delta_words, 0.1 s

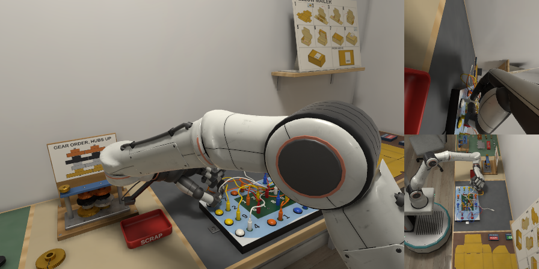R 52 373 586, 80 57 -16, 28 -12 95, 0, tips 24 53 153, 26 80 155, 9 61 97, -14 58 85, -30 57 77. Base. Camera 419, -1 31 95, 100 3 0

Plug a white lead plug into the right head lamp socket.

R left 3 up 1 away 1 tipaway 0 open 6t500493501i499505501m500500502r500499508l501499503 B500500500
